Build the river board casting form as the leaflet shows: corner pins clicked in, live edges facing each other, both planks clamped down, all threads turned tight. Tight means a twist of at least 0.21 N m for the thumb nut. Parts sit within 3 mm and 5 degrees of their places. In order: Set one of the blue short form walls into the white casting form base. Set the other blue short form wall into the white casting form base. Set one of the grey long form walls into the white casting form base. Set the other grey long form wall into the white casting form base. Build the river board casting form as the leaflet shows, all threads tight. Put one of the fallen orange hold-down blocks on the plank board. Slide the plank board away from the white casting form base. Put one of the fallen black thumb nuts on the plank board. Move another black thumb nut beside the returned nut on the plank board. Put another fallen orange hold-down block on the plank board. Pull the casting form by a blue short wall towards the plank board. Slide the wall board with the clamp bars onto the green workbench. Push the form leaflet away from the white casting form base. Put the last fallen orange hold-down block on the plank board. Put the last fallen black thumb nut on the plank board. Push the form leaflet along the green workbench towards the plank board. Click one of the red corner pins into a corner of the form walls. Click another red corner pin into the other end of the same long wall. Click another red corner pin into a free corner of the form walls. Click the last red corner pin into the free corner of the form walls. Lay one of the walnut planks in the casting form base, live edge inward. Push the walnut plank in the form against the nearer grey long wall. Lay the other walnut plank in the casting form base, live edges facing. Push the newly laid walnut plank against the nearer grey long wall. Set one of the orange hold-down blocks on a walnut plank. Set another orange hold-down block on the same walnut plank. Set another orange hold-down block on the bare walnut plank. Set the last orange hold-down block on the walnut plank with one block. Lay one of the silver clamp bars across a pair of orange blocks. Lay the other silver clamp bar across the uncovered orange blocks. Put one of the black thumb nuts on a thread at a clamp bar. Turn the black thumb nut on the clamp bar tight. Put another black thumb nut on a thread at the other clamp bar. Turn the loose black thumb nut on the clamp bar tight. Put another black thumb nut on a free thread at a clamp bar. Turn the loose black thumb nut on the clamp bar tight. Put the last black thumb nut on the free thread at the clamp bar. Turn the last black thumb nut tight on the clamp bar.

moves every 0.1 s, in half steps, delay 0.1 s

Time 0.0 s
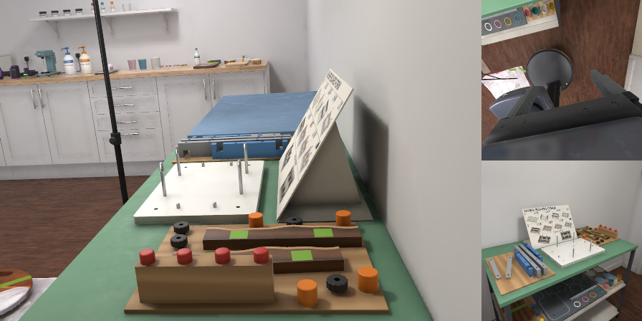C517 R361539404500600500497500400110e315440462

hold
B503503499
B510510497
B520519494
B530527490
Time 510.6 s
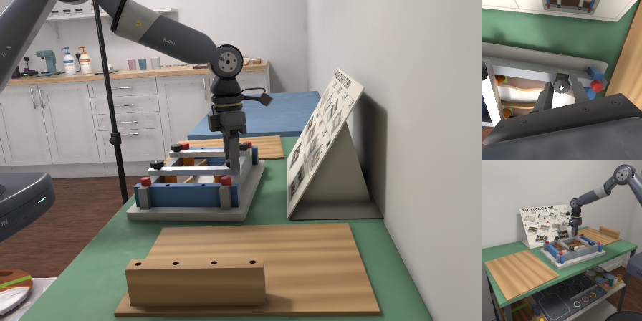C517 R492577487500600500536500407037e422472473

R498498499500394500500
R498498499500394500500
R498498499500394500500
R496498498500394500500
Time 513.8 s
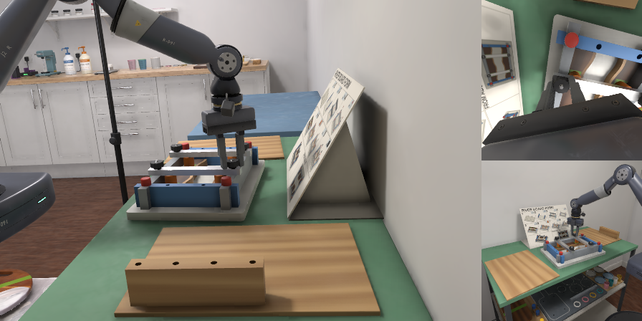C517 R492577487500600500403500474029e422472473

R498498495500562500500
R497498496500540500500
hold
hold
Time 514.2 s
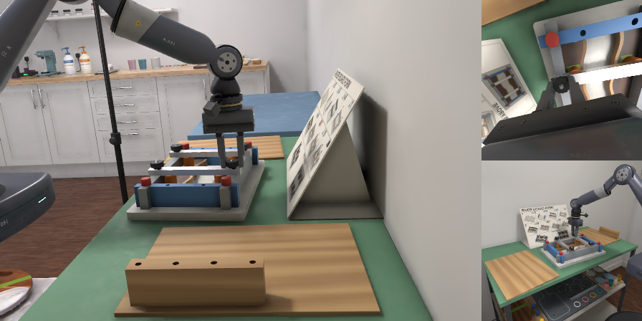C517 R492577487500600500400500509029e422472473

hold
R497498496500520500500
R497498496500540500500
R497498496500548500500
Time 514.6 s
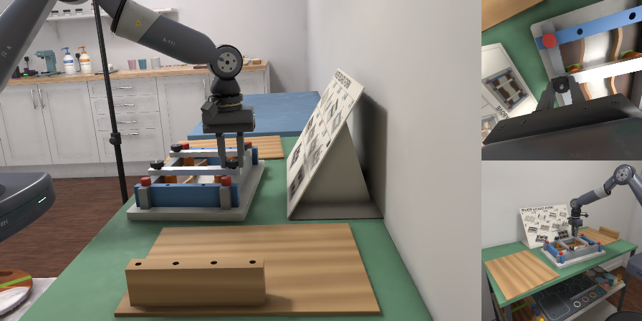C517 R492577487500600500402500519029e422472473

R497498496500546500500
R497498496500530500500
hold
hold
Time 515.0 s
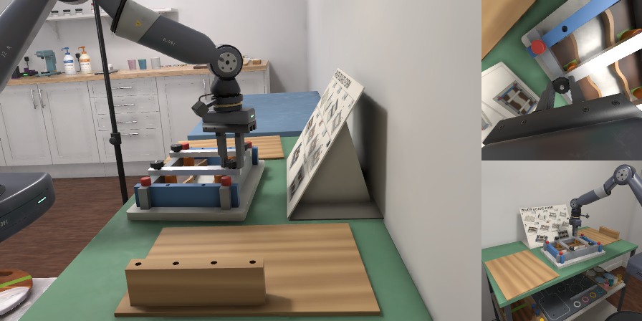C517 R492577487500600500410500543029e422472473

R499498497500502500511
hold
hold
hold
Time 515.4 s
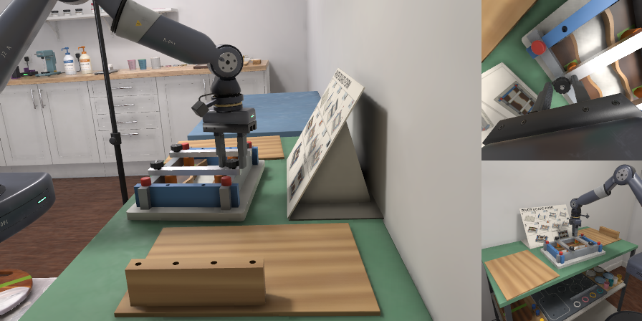C517 R492577486500600500410500543040e422472473

R498496499
R498486499
R496472500
R490452497
R482434495
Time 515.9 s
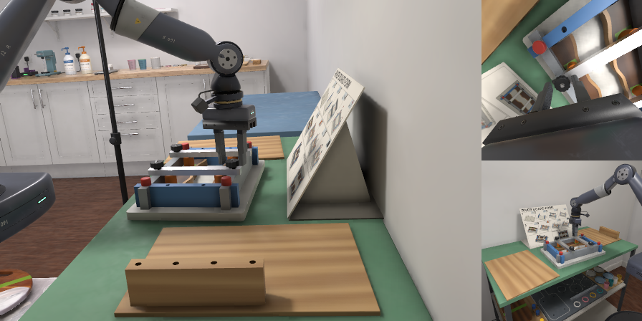C517 R492574486500600500410500544040e421471473

R462424491
R443422488
R433428485
R431436485
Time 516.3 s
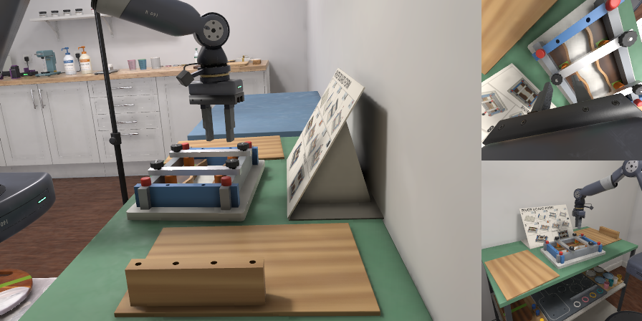C517 R485559485500600500410500544040e411461471

R439456486
R452476488
R470496493
R484508496
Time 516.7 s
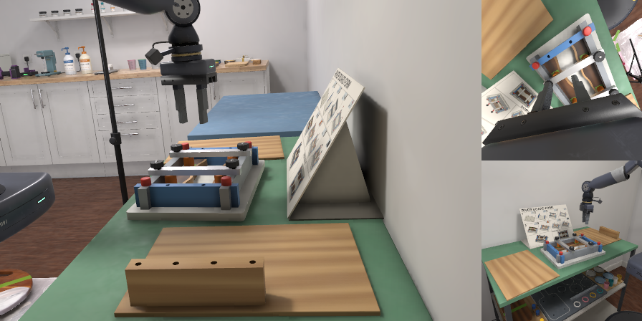C517 R472549482500600500410500543040e398452468

R495510497
hold
R498500499
hold
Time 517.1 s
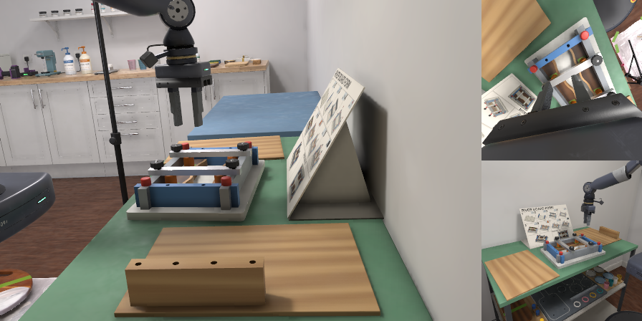C517 R470550482500600500410500543040e397451468

R498500499
hold
hold
hold
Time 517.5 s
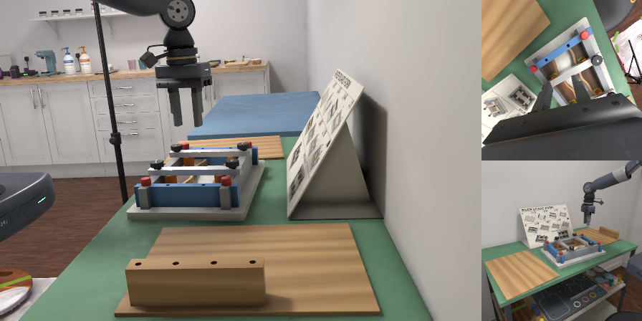C517 R470550482500600500410500543040e397451468

hold
hold
hold
hold
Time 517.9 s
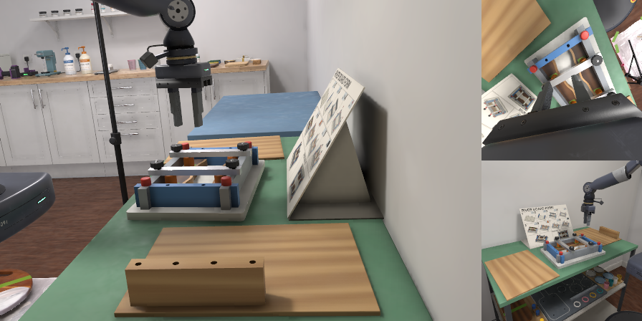C517 R470550482500600500410500543040e397451468

done
